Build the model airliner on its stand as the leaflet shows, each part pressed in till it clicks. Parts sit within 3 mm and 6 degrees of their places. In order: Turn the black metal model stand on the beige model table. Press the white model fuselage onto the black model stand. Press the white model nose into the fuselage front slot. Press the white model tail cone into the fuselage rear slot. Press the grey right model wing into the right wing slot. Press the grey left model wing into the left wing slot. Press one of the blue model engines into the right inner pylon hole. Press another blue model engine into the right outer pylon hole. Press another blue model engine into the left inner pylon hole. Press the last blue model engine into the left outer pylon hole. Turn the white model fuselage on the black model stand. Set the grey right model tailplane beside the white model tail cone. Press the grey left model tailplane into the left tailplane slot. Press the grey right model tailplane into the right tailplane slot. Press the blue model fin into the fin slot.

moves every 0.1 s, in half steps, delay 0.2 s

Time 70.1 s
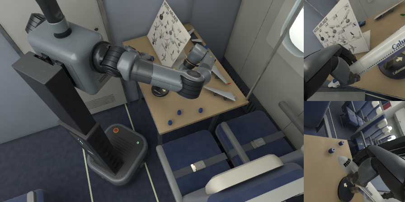C557 R520738424475595519443502418033t519522623i526572625m506571625r486543556e522657363 L473738461496600502439499420033t513478623i526429625m506429625r486457557e383701487

R507500495 L495498504
hold
hold
R504498492499498498500 L490498497502498499500
R500496489499494498500 L484496491502494499500t508446470m500529486
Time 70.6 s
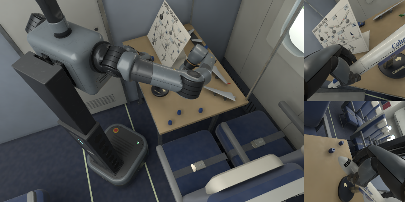C557 R520738424475595519443501418033t518522623i526572625m506571625r486543556e522657363 L473738461496600502439499421033t514479623i526429625m506429624r486457557e382701487

R497496486499494498500 L480496486501494502500
R496498484499494498500t509555469 L479498484501494502500
R496500482499494498500 L479502482500494500500
R496502482499494498500 L479504484500496500500
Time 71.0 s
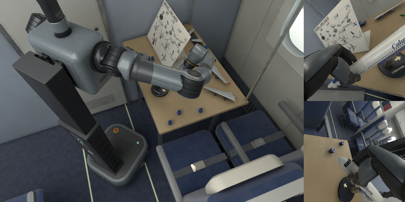C557 R520738424475595519445502417033t518522623i526572625m506571625r486543556e522656362 L471738459497600502442500419033t514478623i526429625m506429624r486457557e382702485

L483506489499498503500
R500502487496496501500
hold
Lt507446471
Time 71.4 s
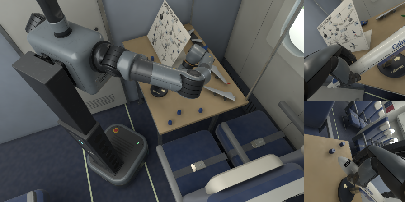C557 R519738423475595519448504415033t518522623i526571625m506571625r486543556e522655361 L469738456498600503444501417033t514478623i526428625m506429624r486457557e382703484

hold
Rt507546480i498476492m500477490 Lt504456481i498524492m500523491
Rt502517496i499492498m500492497 Lt501484497i499509499m500508498
Rt500499500i500501500m500501500 Lt500501500i500499500m500500501
Rt500499500 Lt500501500i500499500m500499500
